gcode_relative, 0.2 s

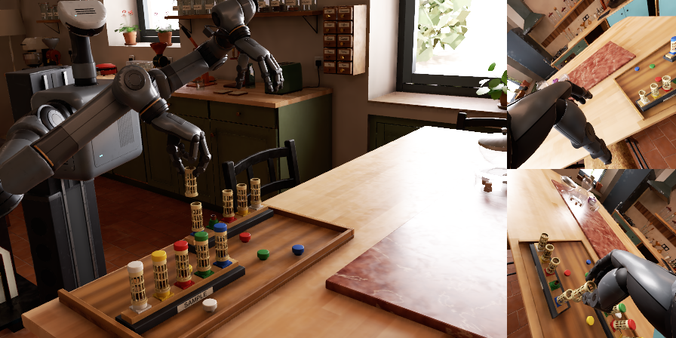R 490 -224 208, 0 2 -100, 97 25 0, 19, tips 16 29 123, 25 65 124, 6 63 125, -14 42 57. L 504 161 334, 0 0 -100, -97 26 0, 96, tips 17 13 122, 29 -106 123, 6 -107 125, -18 -107 121. Camera 1048 -1196 549, -37 88 -30, 93 37 -4

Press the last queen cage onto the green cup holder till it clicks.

T1 G91 G1 X12.1 Y37.2 Z-8.2 A0.0 B0.0 C0.0 S3.7
T2 G91 G1 X0.0 Y0.1 Z0.0
